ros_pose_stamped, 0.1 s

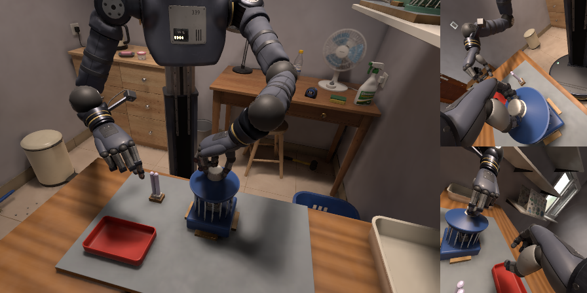R 517 -204 207, 29 29 -91, 87 31 38, 17, tips 15 24 125, 16 69 126, 6 44 75, -10 40 66, -21 39 59. L 549 -12 204, 0 0 -100, 57 82 0, 30, tips 11 -22 124, 24 -66 125, 6 -68 125, -10 -41 58, -22 -41 53. Base. Camera 1008 -162 614, -78 27 -57, 29 96 6
right_pose: {position: {x: 0.5168, y: -0.2038, z: 0.2071}, orientation: {x: 0.548, y: 0.810, z: 0.207, w: 0.039}}
right_gripper: {position: 0.0173}
right_thumb: {thumb_x: 0.0153, thumb_y: 0.0239, thumb_z: 0.1247}
right_index: {index_x: 0.0155, index_y: 0.0687, index_z: 0.1257}
right_middle: {middle_x: 0.0063, middle_y: 0.0437, middle_z: 0.0749}
right_ring: {ring_x: -0.0099, ring_y: 0.0401, ring_z: 0.0663}
right_little: {little_x: -0.0210, little_y: 0.0392, little_z: 0.0592}
left_pose: {position: {x: 0.5486, y: -0.0122, z: 0.2041}, orientation: {x: -0.298, y: -0.955, z: -0.002, w: 0.002}}
left_gripper: {position: 0.0298}
left_thumb: {thumb_x: 0.0114, thumb_y: -0.0222, thumb_z: 0.1239}
left_index: {index_x: 0.0240, index_y: -0.0665, index_z: 0.1250}
left_middle: {middle_x: 0.0060, middle_y: -0.0675, middle_z: 0.1248}
left_ring: {ring_x: -0.0096, ring_y: -0.0407, ring_z: 0.0577}
left_little: {little_x: -0.0215, little_y: -0.0409, little_z: 0.0526}
base: {forward: 0.0000, left: 0.0000, turn_left: 0.000}

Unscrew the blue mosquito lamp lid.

right_pose: {position: {x: 0.5173, y: -0.2036, z: 0.2069}, orientation: {x: 0.548, y: 0.810, z: 0.207, w: 0.039}}
right_gripper: {position: 0.0178}
right_thumb: {thumb_x: 0.0153, thumb_y: 0.0241, thumb_z: 0.1247}
right_index: {index_x: 0.0154, index_y: 0.0691, index_z: 0.1257}
right_middle: {middle_x: 0.0061, middle_y: 0.0436, middle_z: 0.0746}
right_ring: {ring_x: -0.0098, ring_y: 0.0402, ring_z: 0.0658}
right_little: {little_x: -0.0207, little_y: 0.0392, little_z: 0.0591}
left_pose: {position: {x: 0.5499, y: -0.0131, z: 0.2040}, orientation: {x: -0.132, y: -0.991, z: -0.002, w: 0.002}}
left_gripper: {position: 0.0145}
left_thumb: {thumb_x: 0.0184, thumb_y: -0.0492, thumb_z: 0.1159}
left_index: {index_x: 0.0220, index_y: -0.0535, index_z: 0.1210}
left_middle: {middle_x: 0.0060, middle_y: -0.0545, middle_z: 0.1199}
left_ring: {ring_x: -0.0106, ring_y: -0.0417, ring_z: 0.0567}
left_little: {little_x: -0.0214, little_y: -0.0418, little_z: 0.0512}
base: {forward: 0.0002, left: 0.0000, turn_left: 0.000}
